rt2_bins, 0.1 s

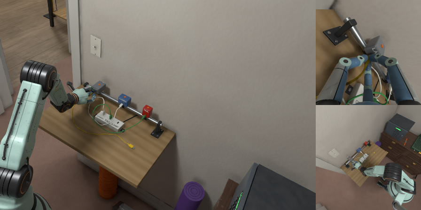R 620 176 106, 93 1 -37, 20 -86 47, 5, tips 0 -10 146, 9 5 145, -10 4 146. Base. Camera -295 -591 1150, 69 27 -67, 49 -85 16

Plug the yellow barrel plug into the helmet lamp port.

0 130 128 128 128 128 128 255 128 128 128 128 128 128 128 128 128 128 128 128
